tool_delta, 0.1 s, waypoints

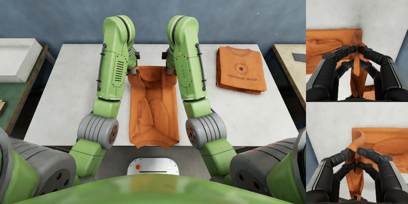R 87 525 437, 0 97 24, 1 24 -97, 1, tips 19 -9 145, 18 7 144, -18 8 145, -18 -8 145. L -100 526 439, 0 97 24, -1 -24 97, 0, tips 18 8 145, 18 -8 145, -18 -8 145, -18 8 145. Base. Head 0 63. Camera 771, 0 89 45, 100 0 0

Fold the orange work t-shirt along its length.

R500506499499500500499t500513494i500484493m500482491r500518491 L500494499500500500500t500487494i500518491m500519491r500481491 B501500500
